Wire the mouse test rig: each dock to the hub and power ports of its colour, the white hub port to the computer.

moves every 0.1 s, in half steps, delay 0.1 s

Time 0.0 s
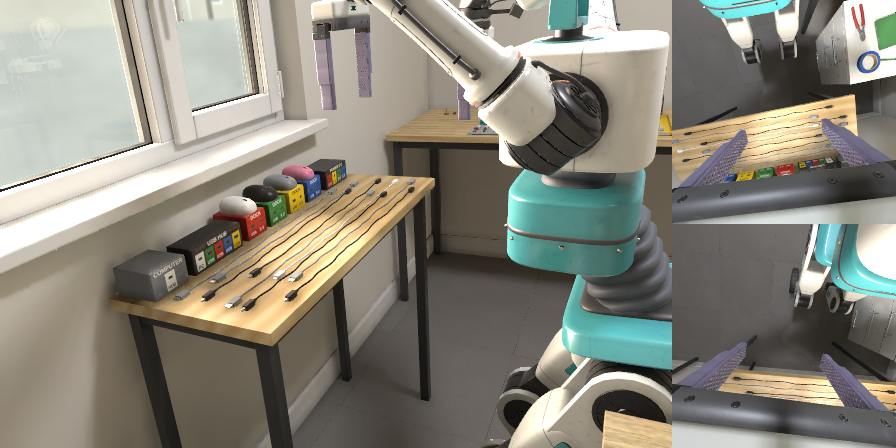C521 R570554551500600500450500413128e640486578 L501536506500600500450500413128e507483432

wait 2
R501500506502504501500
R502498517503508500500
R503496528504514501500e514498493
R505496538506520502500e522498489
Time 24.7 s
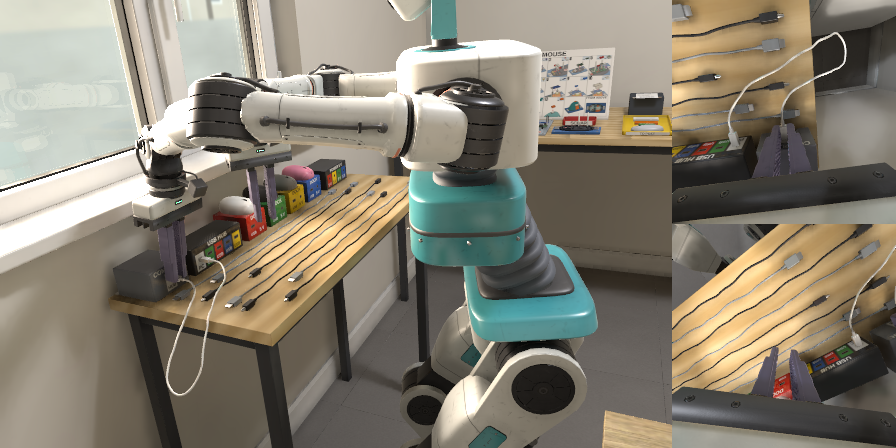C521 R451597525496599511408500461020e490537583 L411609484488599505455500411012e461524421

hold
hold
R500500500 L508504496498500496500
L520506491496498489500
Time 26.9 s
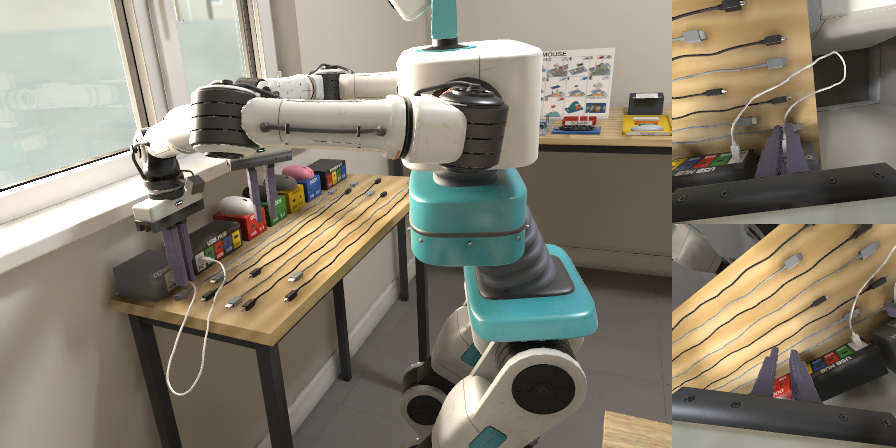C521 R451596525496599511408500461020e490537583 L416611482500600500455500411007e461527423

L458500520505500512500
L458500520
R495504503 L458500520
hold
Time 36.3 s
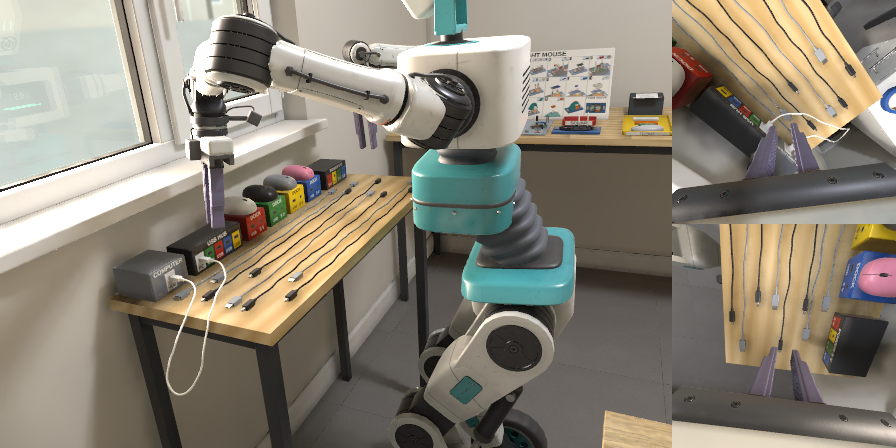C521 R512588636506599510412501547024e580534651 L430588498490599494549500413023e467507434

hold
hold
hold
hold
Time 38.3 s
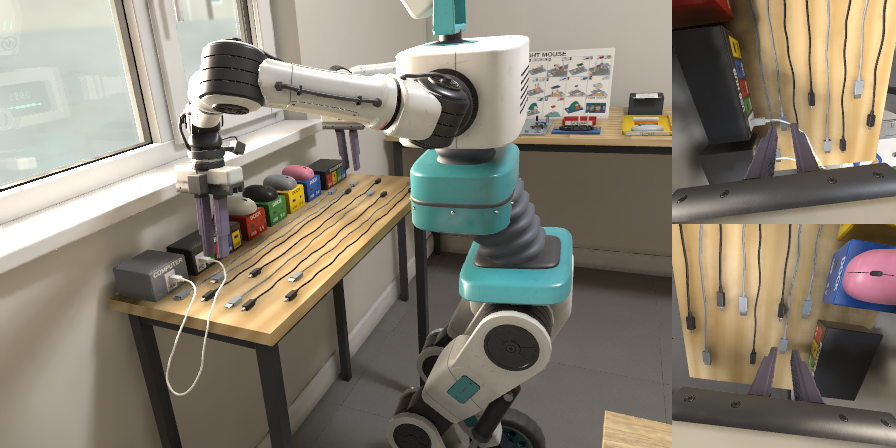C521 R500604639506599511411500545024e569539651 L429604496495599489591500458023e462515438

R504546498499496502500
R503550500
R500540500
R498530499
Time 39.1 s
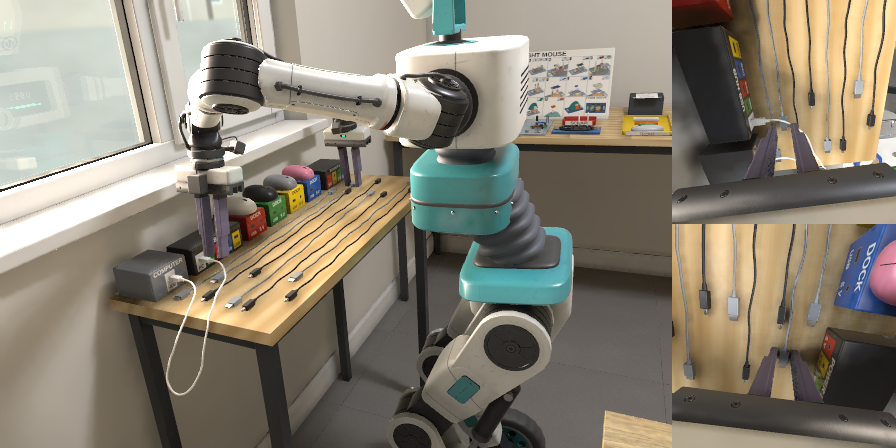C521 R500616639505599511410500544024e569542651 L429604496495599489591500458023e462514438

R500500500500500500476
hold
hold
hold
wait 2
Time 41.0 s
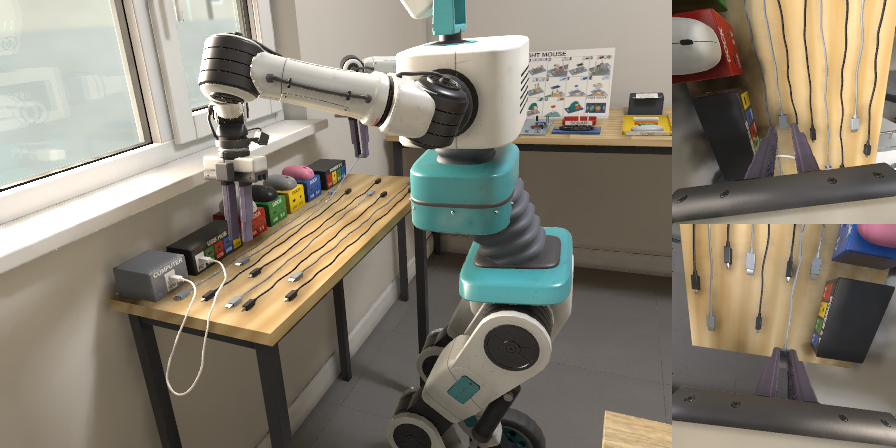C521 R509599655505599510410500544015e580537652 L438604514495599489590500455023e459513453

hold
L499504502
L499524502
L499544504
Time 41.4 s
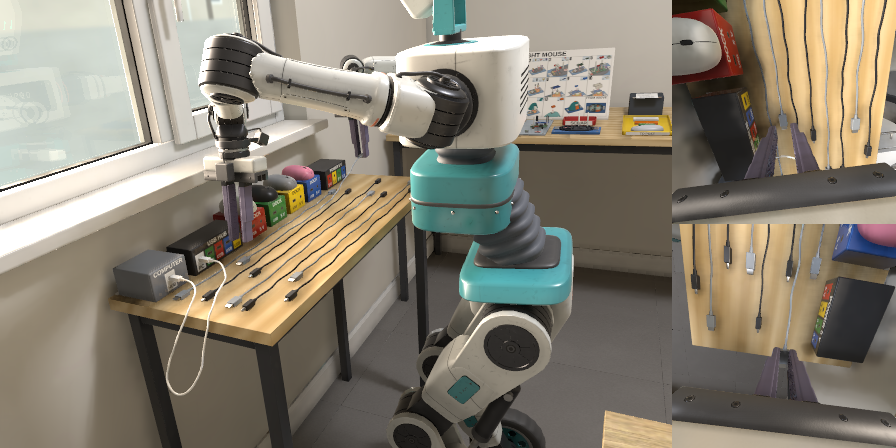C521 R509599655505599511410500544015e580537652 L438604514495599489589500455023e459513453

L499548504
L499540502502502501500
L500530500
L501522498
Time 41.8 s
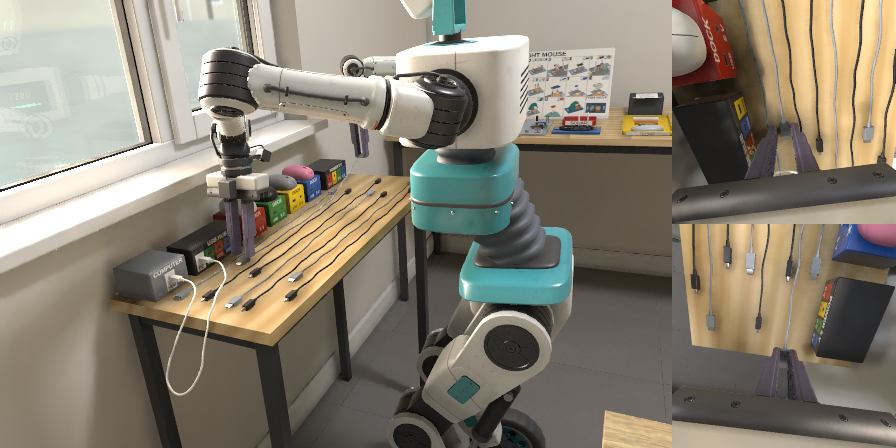C521 R509599655505599511410500544015e580537652 L438614515494599489589500455023e458518455

L502512501
hold
hold
L498500499500500500476
hold
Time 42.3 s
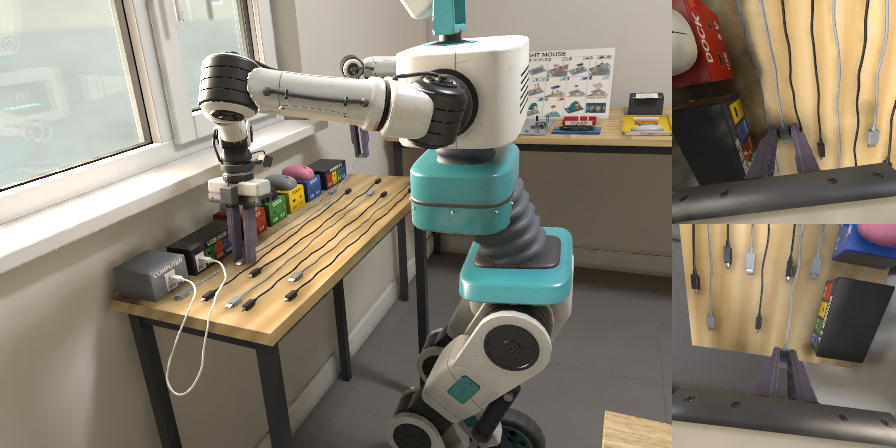C521 R509599655505599511410500544015e580537652 L438616515494599490589500455023e457519455

L500500500
hold
hold
hold
R486500476500484500500 L500476500500506500500e504482501
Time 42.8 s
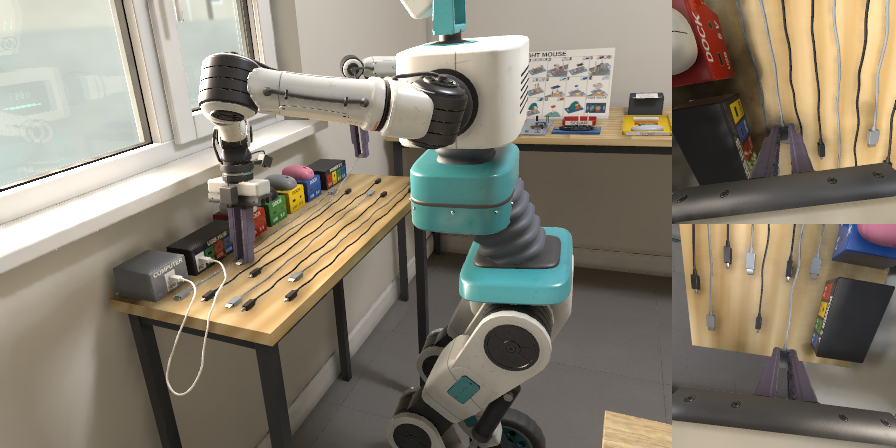C521 R509599655505599511410500544015e580537652 L438616515494599490589500455015e457519455

R474502450500470500500 L500456500500514500500
R470502439500464500500e470496502 L499458502500524500500
R470502439500464500500e472494500 L499472502500534500500
R469500441500464500500 L499476502498538499500
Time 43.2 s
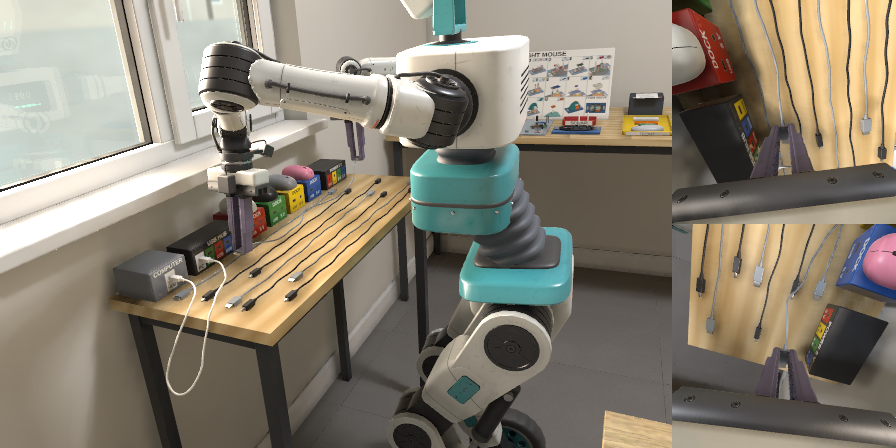C521 R505599646503599512404500527015e576537652 L438610515493599490584501446015e458515453

R471502440498464499500 L500478503498538499500
R471502440497464500500 L502478504500536500500
R470502442499464502500 L502478504500536500500
R470500442500464500500 L504480508500538500500
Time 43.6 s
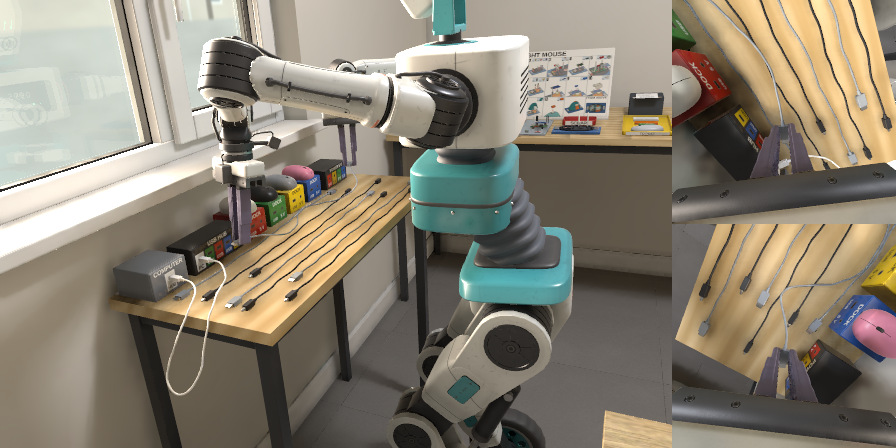C521 R499599635501599512400500503015e569537651 L438605515491599492568500426015e459514451

R469502441500464500500 L505482509500538500500
R469502441500464500500 L508486512500538500500e503492500
R470500439499464502500 L510488516500536500500e503490503
R471500440499464502500 L512492517500536500500
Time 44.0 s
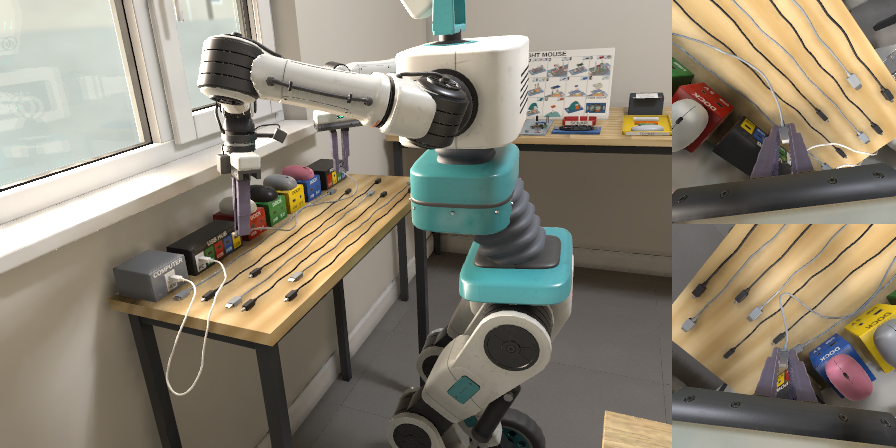C521 R492600620497599512404500473015e559538649 L439601518489599495541500409015e460513450

R470502442500464500500 L513496519500538500500
R469502441500464500500e448492481 L513502519498538499500
R470502439500464500500e450492479 L512506520498538499500
R471500440499464502500 L510508519500536500500
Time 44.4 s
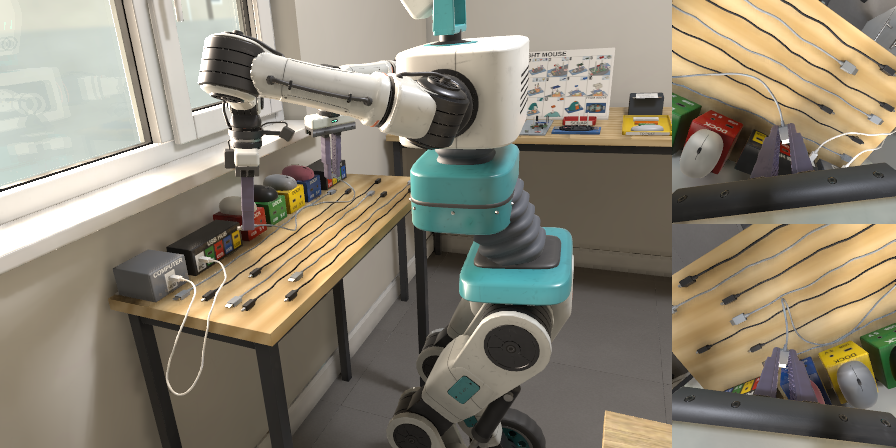C521 R486600609494599510413500450015e549537646 L442600521488599498517500401015e460512451

R471502440499464502500 L510510519501536498500
R470504442500466500500 L506512518501538498500
R467508442500466500500 L501516514500538500500e496506505
R466516446500464500500 L500518510502538501500e497506503
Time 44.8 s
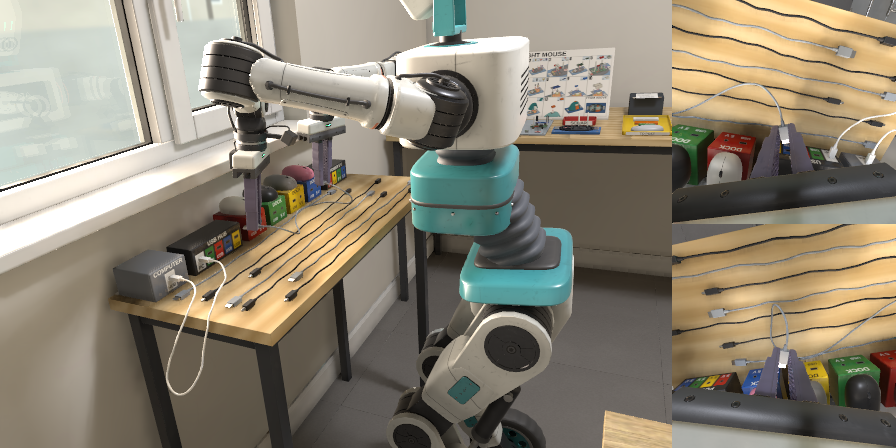C521 R480600596491599508430500429015e539538641 L444601525489599501489500401015e459515453

R467524455500466500500 L496522507500536500500
R472536477499474502500 L489526507500528500500
R473538498499482502500 L482526509500520500500
R476528511 L478520511500512500500
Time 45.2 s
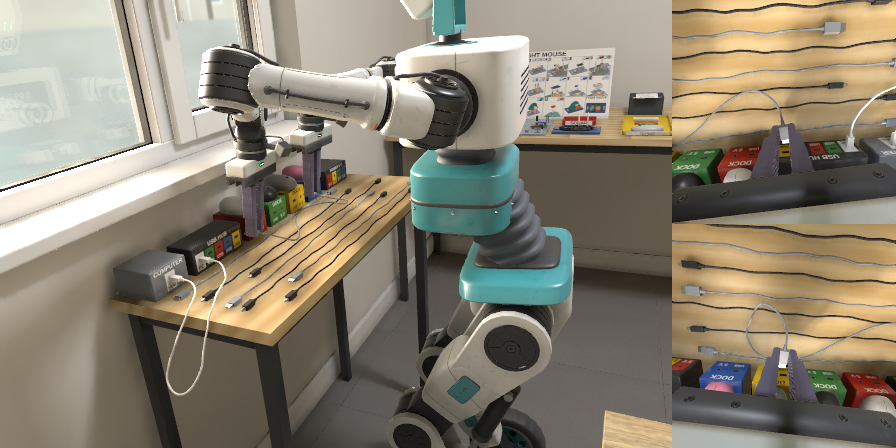C521 R472606585490599506452500412015e531540635 L443607528489599504460500408015e458517453

R476514514500498500500 L477510512
R485504509 L485504509
L495500503
R500498500
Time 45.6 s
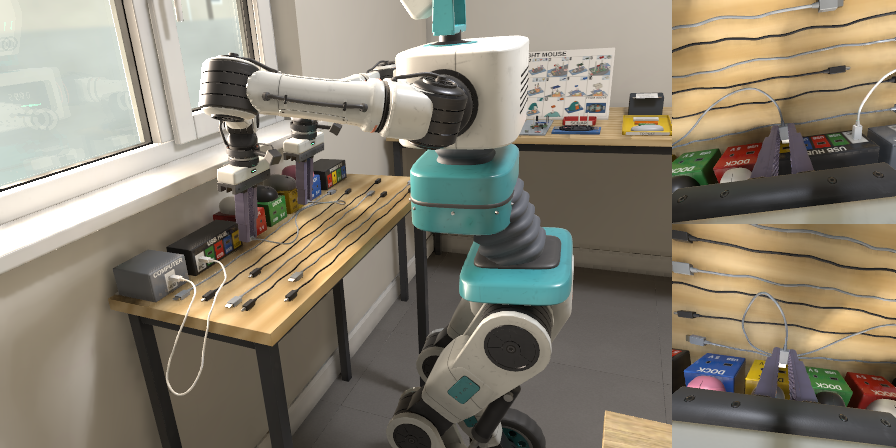C521 R467610587490599505455500411015e530542634 L439610530490599505455500411015e457520456

hold
hold
hold
R496498502 L496500502
R492498504500498500500 L491500505
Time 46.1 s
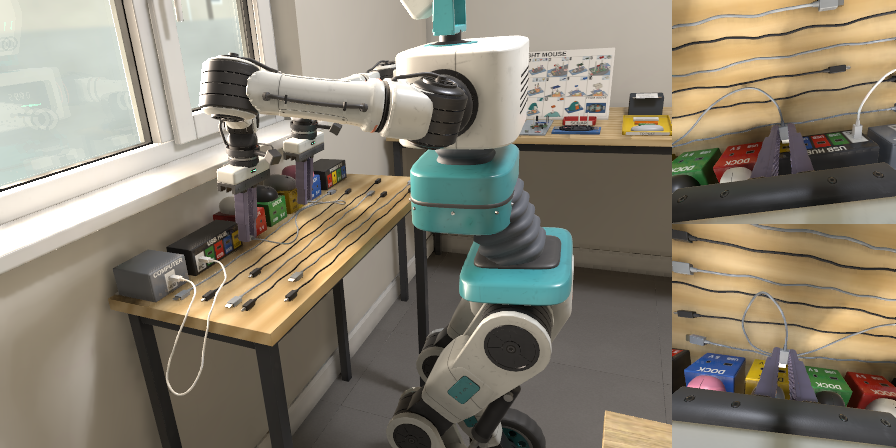C521 R467610587489599505455500411015e530542634 L438609530489599505455500410015e457520456

R489498504 L491500505
R489498504 L491500505502500501500
R486500507502500501500 L486500507
R481500510502500504500 L482500509502500504500
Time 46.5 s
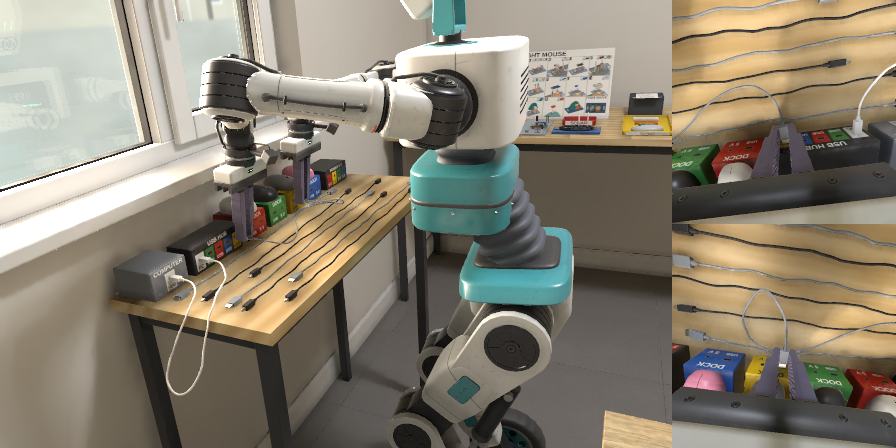C521 R465609588490599505456500410015e529541634 L436609531489599505455500410015e457520457

L484502507
R486498507502502504500
hold
hold
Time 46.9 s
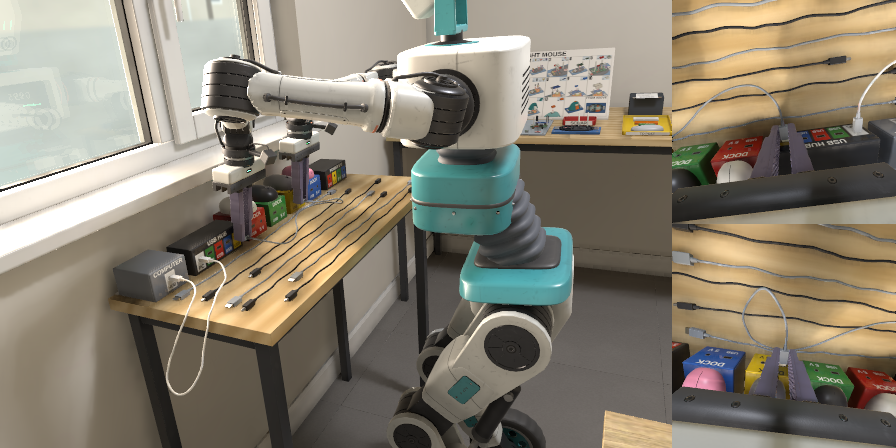C521 R464609588490599505456500410015e529542633 L436609531489599505455500411015e457521457

R473500514504500508500 L474502512503500505500
R459502521504500511500 L465502518504500508500
R465500518 L468502517
L470502514505500507500
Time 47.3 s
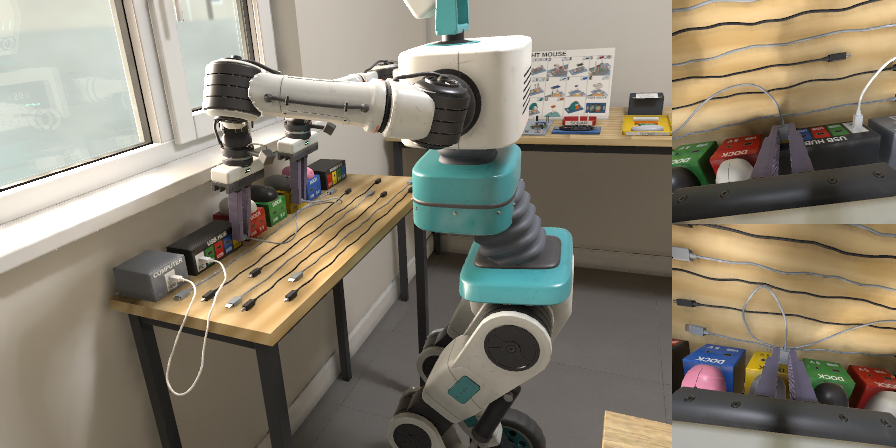C521 R463610589489599506456501410015e528542633 L435609532488599505455499411015e457521458

R478500511502500507500 L481502510505500504500e501492498
R489500504502500504500 L491500505503500503500
R497500500500500503500 L499500502502500501500
R501498498499500502500 L503500500
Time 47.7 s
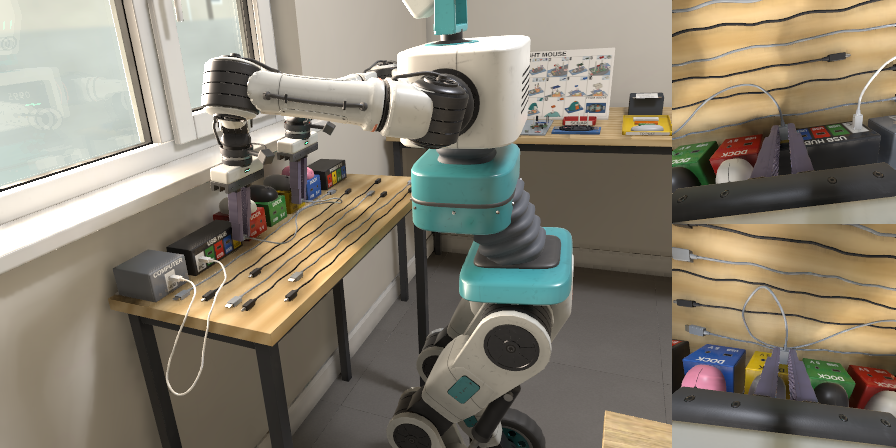C521 R463609589490599506456501410015e528541633 L435609532489599505455499411015e457521459

R504498498 L503500500501500498500
R503498500500500500500
L503500500500500500500
hold
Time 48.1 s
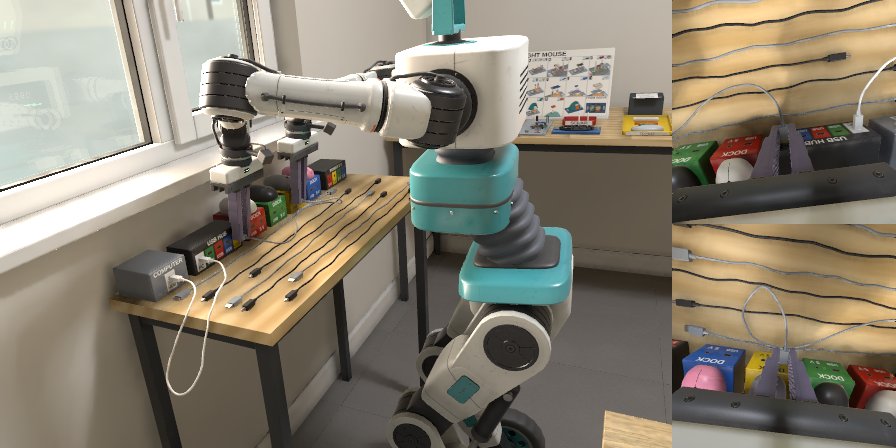C521 R463609589489599505456500410015e529541633 L435609532489599505455500411015e457520458

hold
L504500498498500499510
R504498498 L504500498498500499507
hold
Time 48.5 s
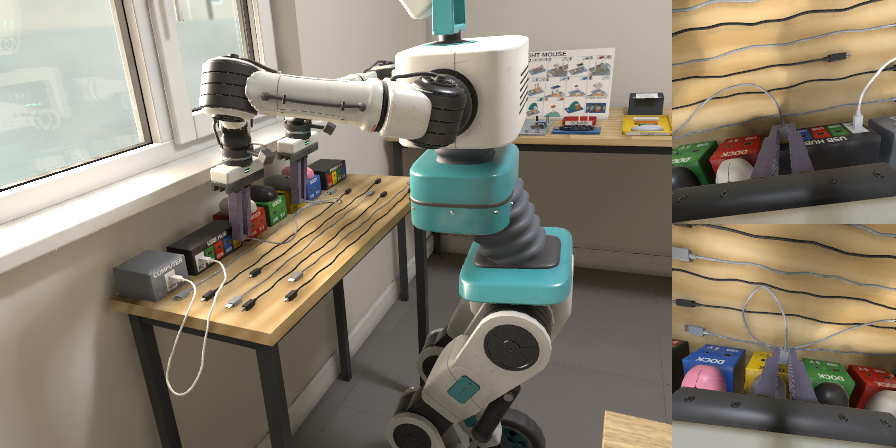C521 R463609589489599505456500410015e529541633 L435609532489599505455500411015e457520458

hold
hold
hold
L501500498
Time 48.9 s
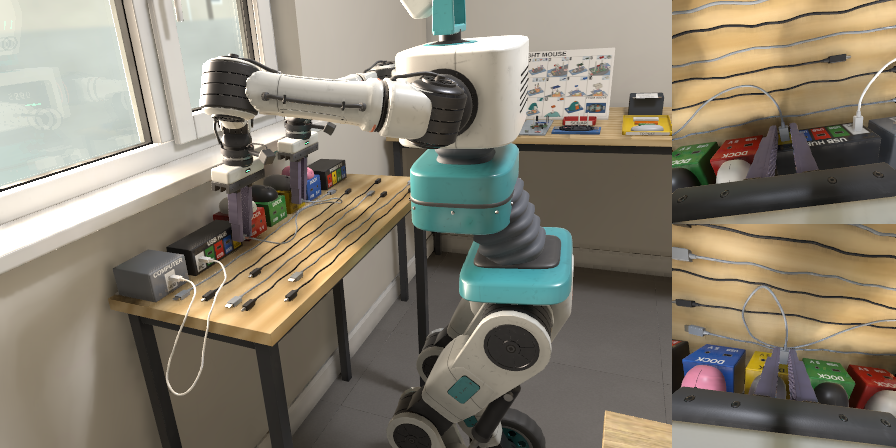C521 R463609589489599505456500410015e529541633 L435610532489599505455500411022e457520458

L514502493498500493500
L527504486495500488500
L532504483493500486500
L531504484493500486500
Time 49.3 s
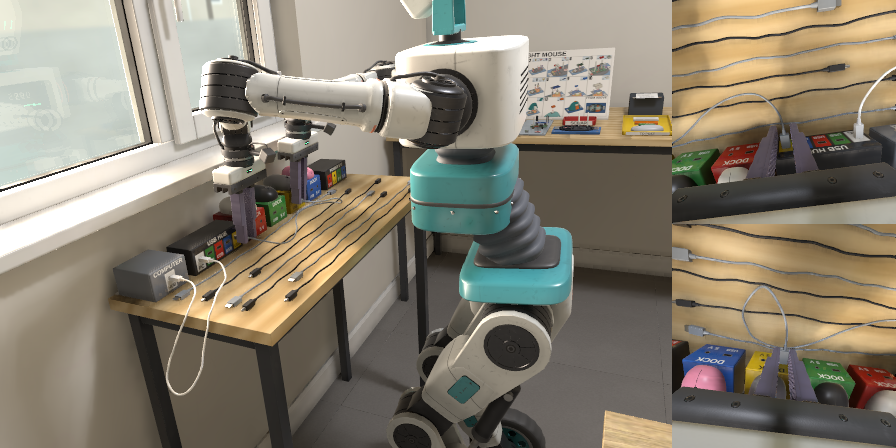C521 R463610589489599506456500410015e529541633 L439610530495600502455500411022e457521458

L520502491495500491500
hold
L501500498
L500500497500500500487
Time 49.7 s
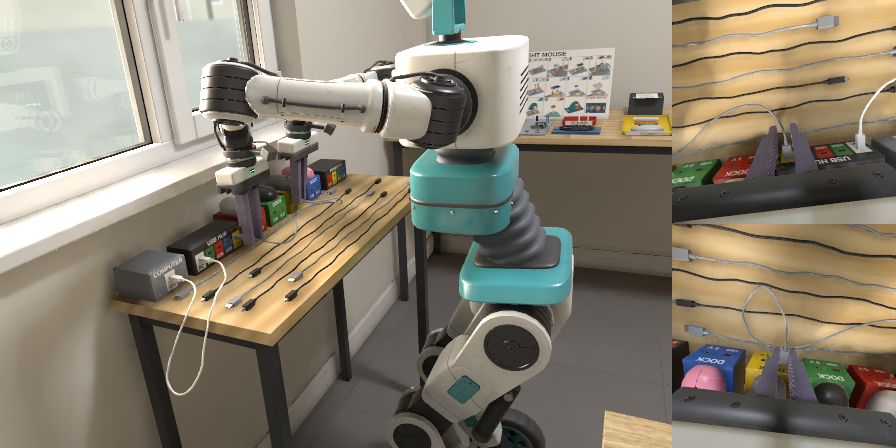C521 R463610589489599505456500410015e529541633 L442611528501600500455500411022e456522458

hold
hold
hold
hold
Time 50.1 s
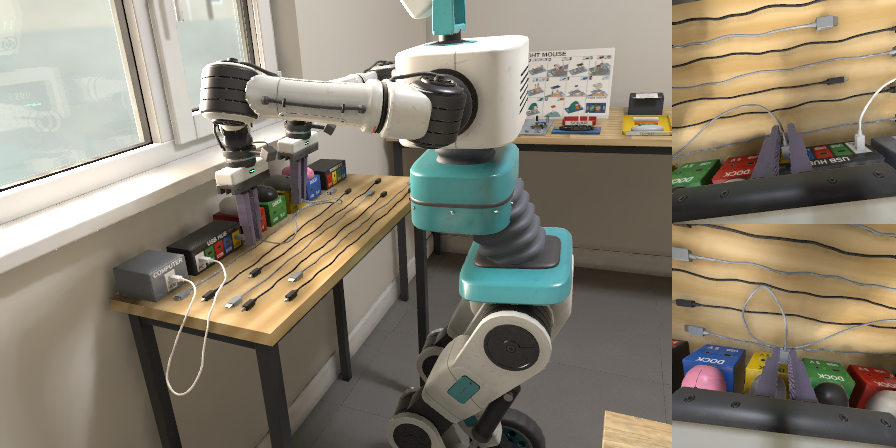C521 R463610589489599506456500410015e529541633 L442611528501600500455500411008e456522458

hold
L499500502
L493500505
L486500507
L480500509502500504500
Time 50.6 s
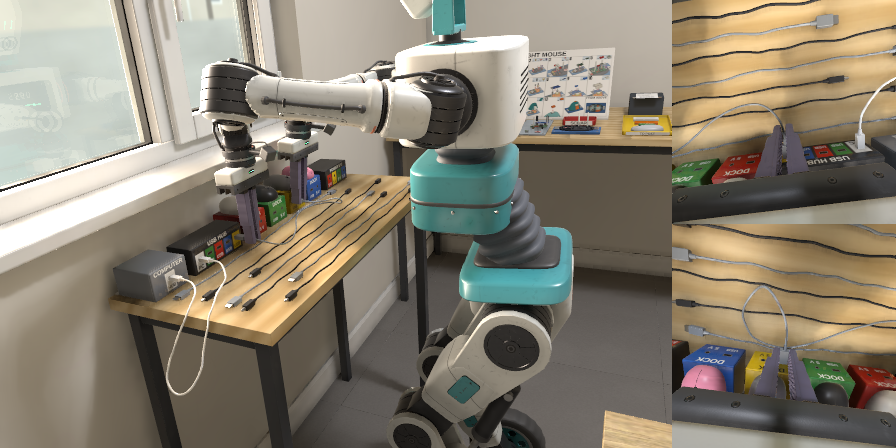C521 R463610589489599506456500410015e529541633 L442611528501600500455500411007e456522458

L474500512505500507500
L469500516505500509500
L461500520507498511500e501494508
L459498521507498511500
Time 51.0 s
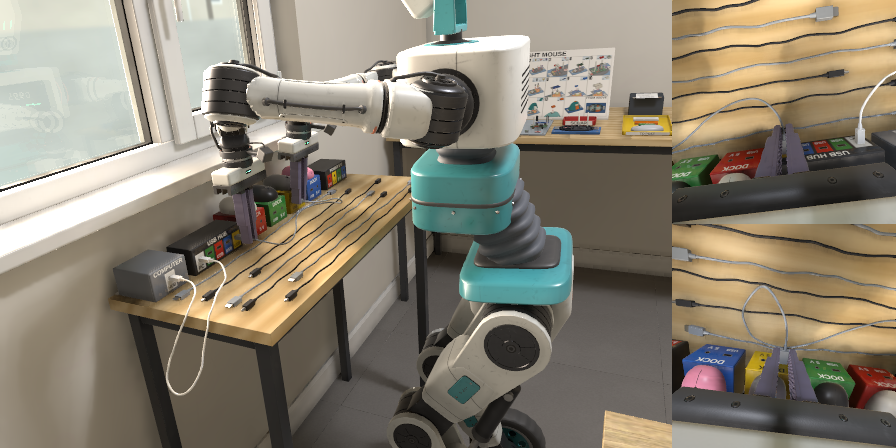C521 R463610589489599506456500410015e529542633 L440611529499600500455500411008e456523459

hold
hold
L474498512506498508500
L488498505505498504500
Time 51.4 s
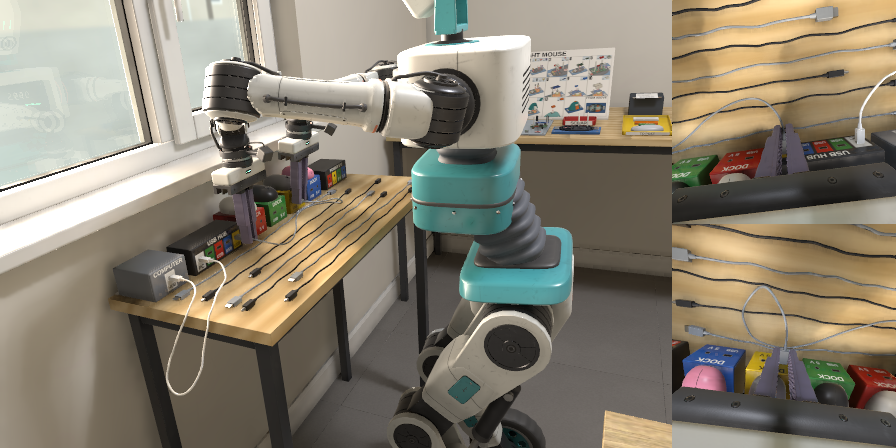C521 R463610589488599506456500410015e529542633 L440611529500600499455499411008e456522460

L500498500502500501500
L508498496500500500500
L511498496
hold
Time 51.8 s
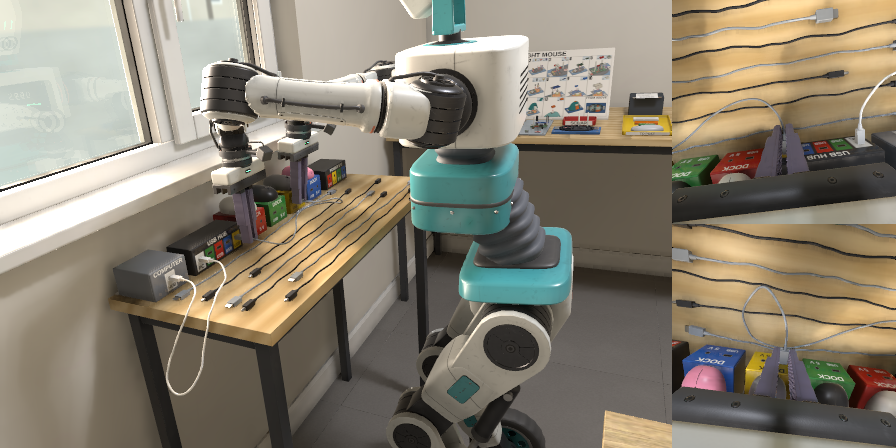C521 R463609589489599505456500410015e529541633 L440611529501600499455500411007e456522459

hold
hold
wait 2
L501500498
hold
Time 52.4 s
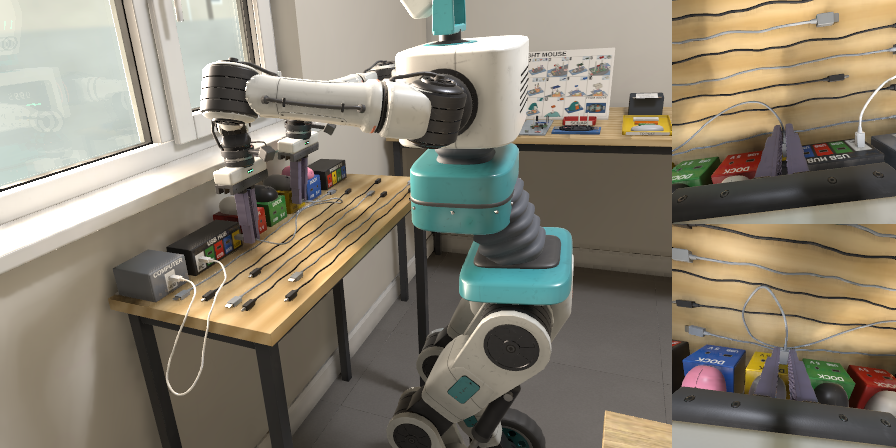C521 R463609589489599505456500410015e529541633 L441611528501600499455500411007e456522458

hold
hold
R501498498500500500510 L501498498500500500514
R501498498500500500507
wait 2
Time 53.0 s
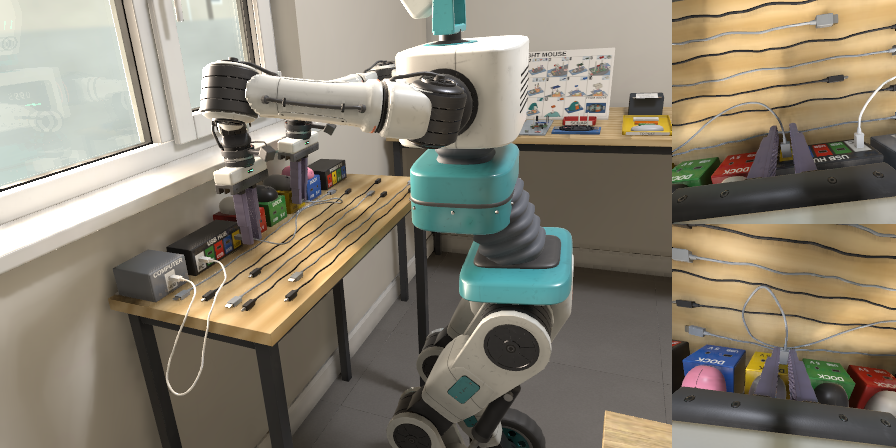C521 R463609589489599506456500410015e529541633 L441610528501600500455500410021e456522458

hold
hold
R506486499500502500500 L503486500500498500500
R514460499500506500500 L508458494500494500500
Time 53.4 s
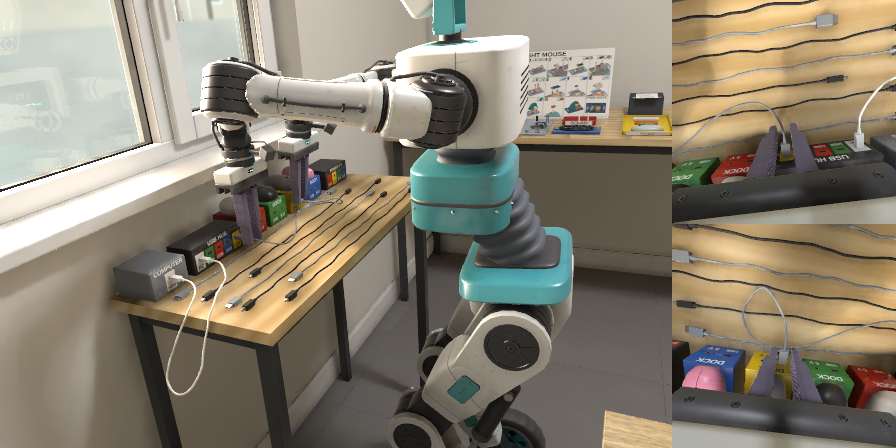C521 R464609589489599505455500410022e529541633 L441610528501600499456500410021e456522458

R519450502500516500500 L508444484502484501500
R522462511498526499500 L503454474502472501500
R523476519498534499500 L494470467500466503500e511476468
R525484526501536498500 L490480461500464503500e511480465
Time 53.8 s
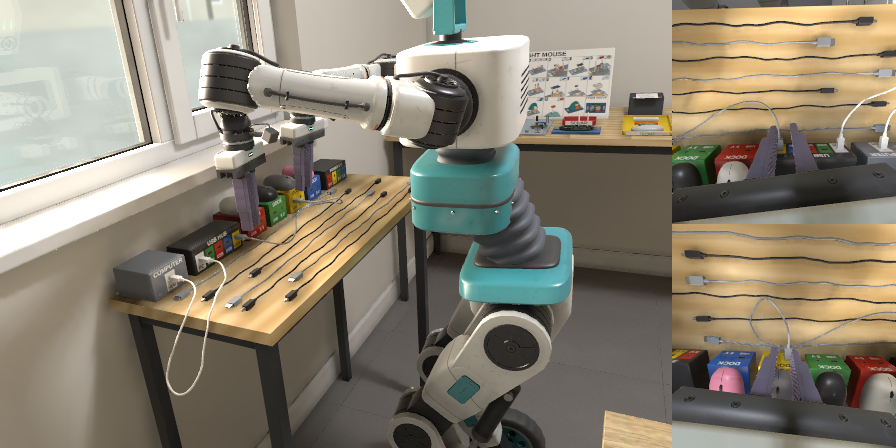C521 R468600590490599506443500418022e531538635 L442600524499600500470500405021e458517453

R526488529501536498500 L489486457500464503500e510488462
R526490529500536500500 L486492455499464502500e509494464
R526494529500536500500 L484496456499464502500e509496466
R526496532500536500500 L484498456500462503500e511496465
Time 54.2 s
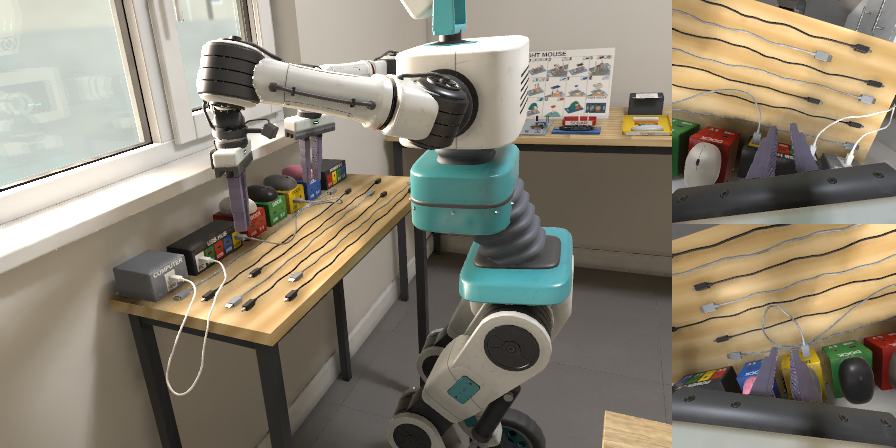C521 R474598596492599509423500437022e535536638 L440598515497600500497500400021e460514445

R526498532500534500500 L484498456500462503500
R526498532500534500500 L484498456497464503500
R526500529501536498500 L484498453497464503500
R526500529501536498500 L486498455499464502500
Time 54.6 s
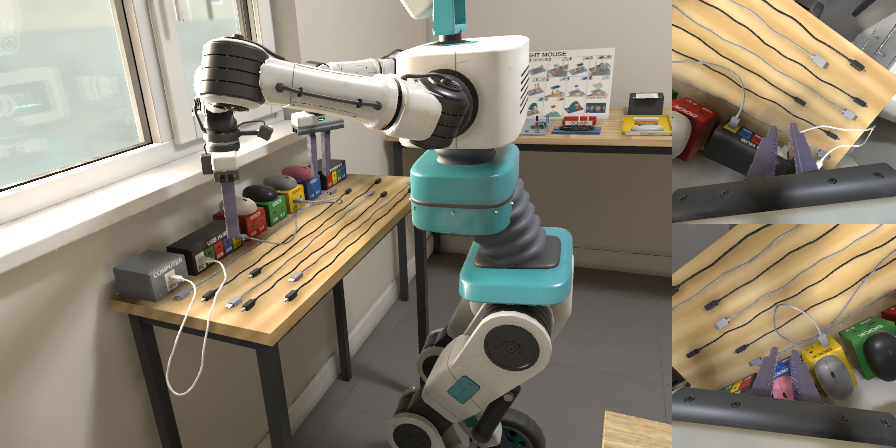C521 R479597603495599511409500459022e541536642 L436597505495600498525500403021e463514437

R527498530500536500500 L486498455499464502500
R526500532500536500500 L484498456497464503500
R526502532500536500500 L484500456497464503500
R526502529500536500500 L484502453497464503500e513498475
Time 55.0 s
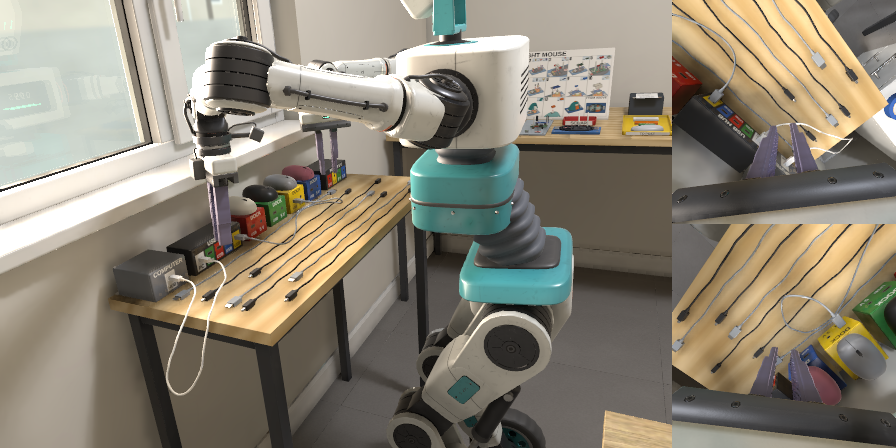C521 R484597609498599512402500483022e546536645 L433597496494600496547500412021e465514431

R526504529501536498500 L484504453497464503500e512496479
R526508529501534498500 L487506456497464503500
R526512529500534500500 L486510457497464503500
R525516526500536500500 L487516459496464502500
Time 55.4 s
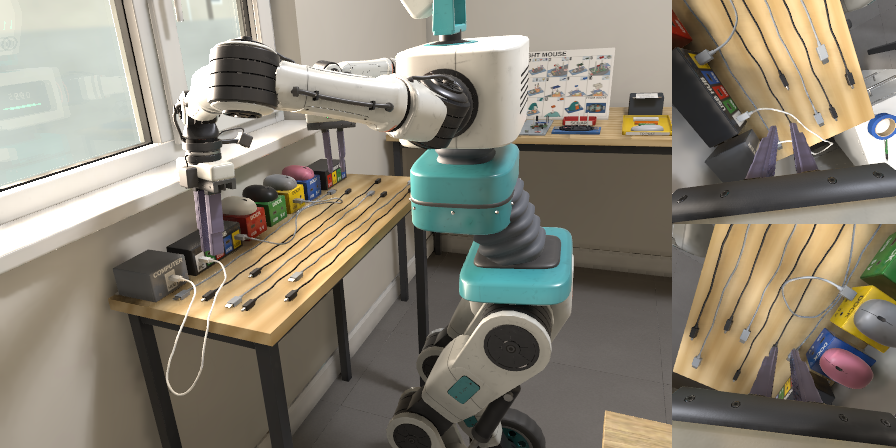C521 R490598616502599512401500513022e552537647 L430598485494600493572500431021e468514425

R522522523500536500500 L489522460497464500500e503522484
R521526522500536500500 L489528463499464502500e504530480
R516520515500528500500 L494524472499472502500
R508510506 L497512487499486502500
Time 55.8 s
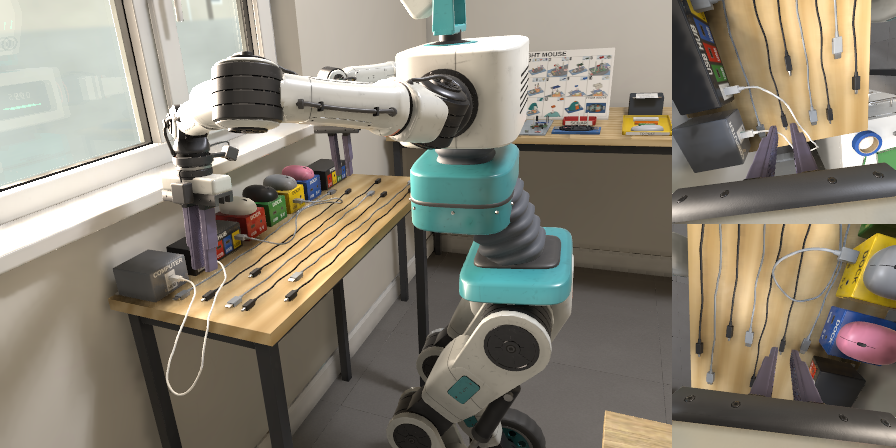C521 R495603621505599511408500539022e558539649 L428603477495599490588500453021e469519421

hold
L500500500
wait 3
L499500502
hold
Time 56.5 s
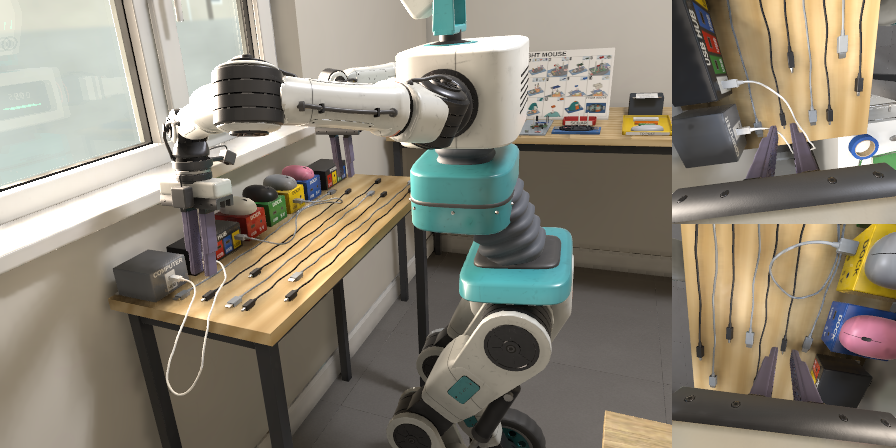C521 R496604621505599511409500541022e559539649 L427604476495599489590500456021e469520421

hold
hold
R501524498500502500497
R501546498500502500497
R500550500
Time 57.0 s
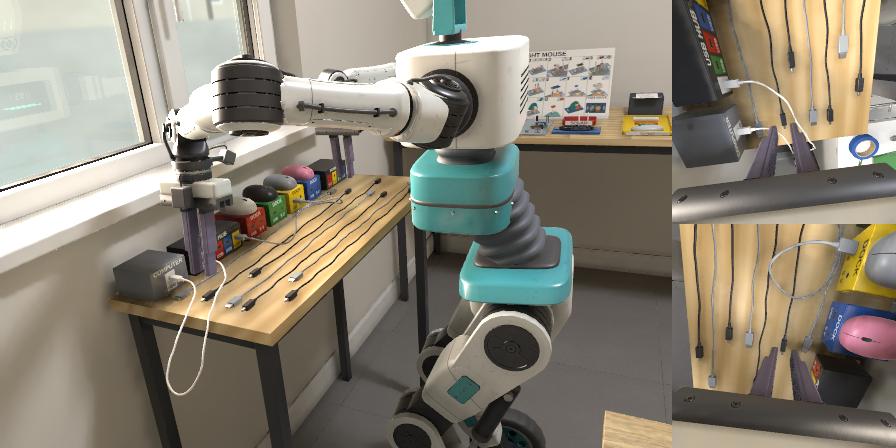C521 R496606621505599511409500542022e559540649 L427604476495599489590500456021e469520421

R500540500500502500500
R501530498
R500522500
R500512500
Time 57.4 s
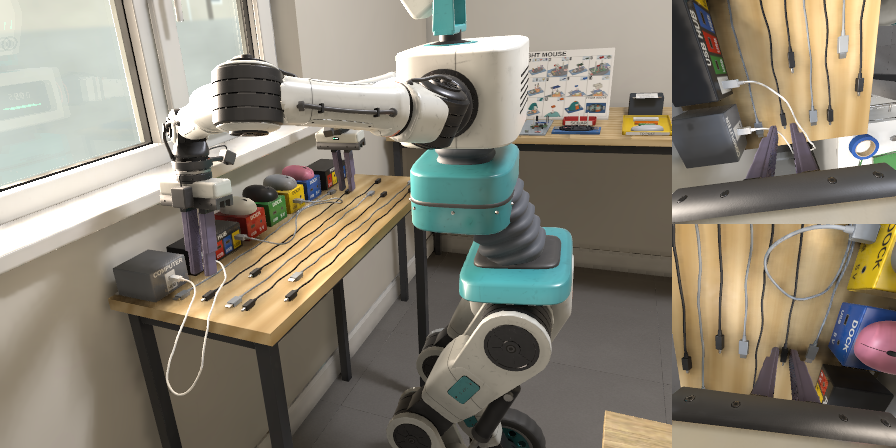C521 R496615621506599511410500543019e558543649 L427604476495599489590500456021e469520421

R500504500
hold
R500500500500500500481
hold
hold
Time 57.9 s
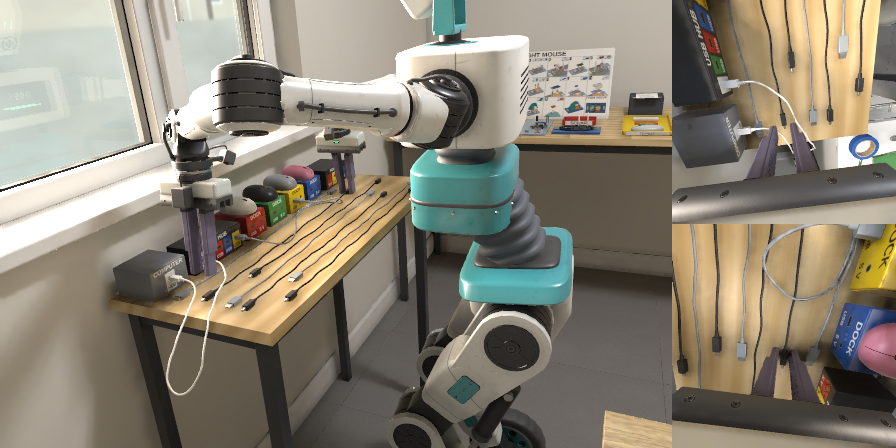C521 R496616621505599511410500543019e558544649 L427604476495599489590500456021e469520421

hold
hold
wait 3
R504470508 L509500518
R509440518 L518500538
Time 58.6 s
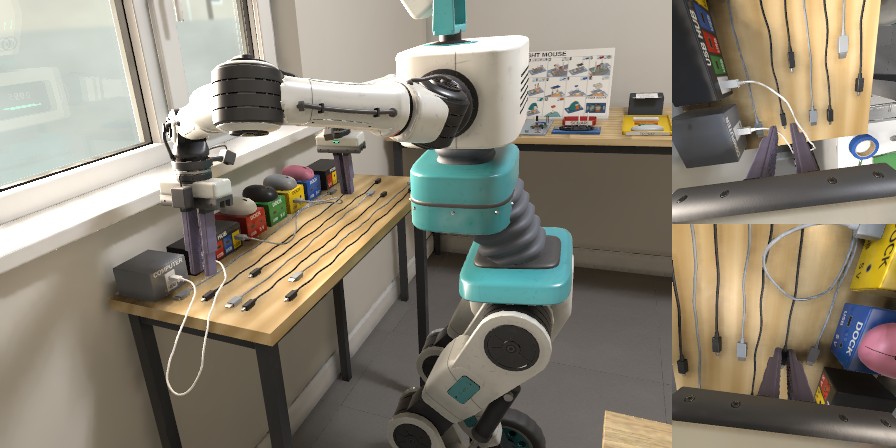C521 R496616621506599511410500543010e558544649 L427604476495599489590500456021e469520421

R514432530 L525500549
R520440542e532472508 L527500553
R525454554e542476509 L527500556500498500500
R532470562 L527500556
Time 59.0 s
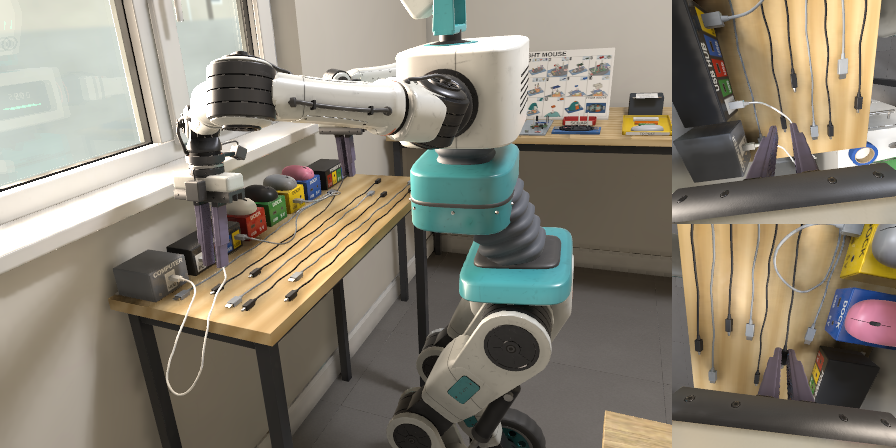C521 R498603627505599511410500543010e564539650 L432604486495599489590500456021e466518427

R530486564 L527500556e484488544
R529496560 L525500554
R523500550 L522500549500498500500
R518500538 L520500542
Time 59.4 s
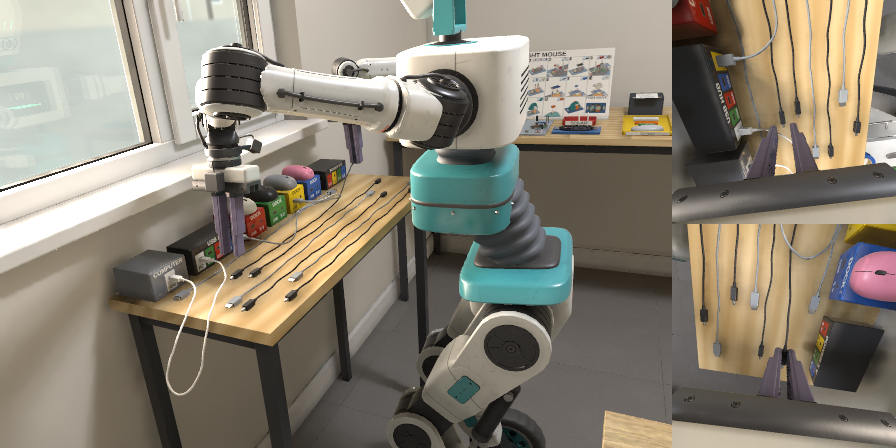C521 R505599641505599511410500543010e574537651 L438604498495599489590500456021e462516436

R509500520 L512500523
hold
R500500500 L500500500
hold
